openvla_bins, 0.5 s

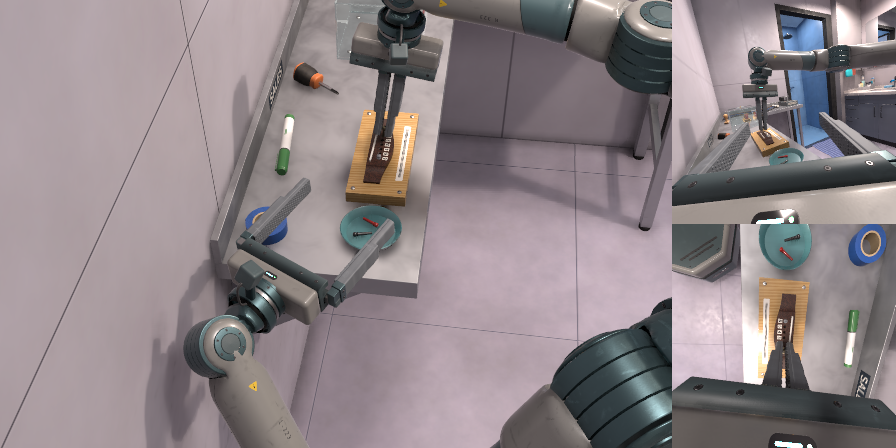R 77 -156 1473, -9 70 71, -97 -23 11, 6. L 10 -19 1251, 59 -65 48, 80 41 -43, 128. Camera 1014, -4 -69 -72

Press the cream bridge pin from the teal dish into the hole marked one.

127 126 128 99 160 186 0 128 128 128 128 128 128 255
